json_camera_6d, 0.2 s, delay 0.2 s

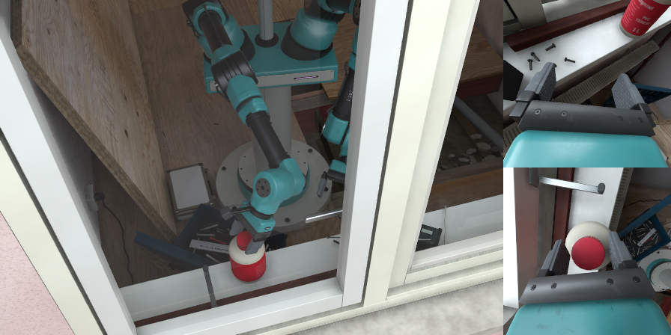R -19 195 1677, -39 79 47, -56 -61 56, 65. L 251 89 1828, -36 91 -19, -90 -29 33, 94. Camera 1549, -6 -65 -76
{"right": {"position": [-0.019, 0.195, 1.677], "rotation": [-0.731, 0.047, -0.681, -0.559, -0.614, 0.558], "gripper": 0.065}, "left": {"position": [0.251, 0.089, 1.828], "rotation": [-0.244, -0.287, -0.926, -0.901, -0.286, 0.326], "gripper": 0.094}}

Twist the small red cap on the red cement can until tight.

{"right": {"position": [-0.019, 0.195, 1.672], "rotation": [-0.498, 0.209, -0.842, -0.829, -0.400, 0.391], "gripper": 0.066}, "left": {"position": [0.250, 0.089, 1.828], "rotation": [-0.244, -0.287, -0.926, -0.901, -0.286, 0.326], "gripper": 0.094}}
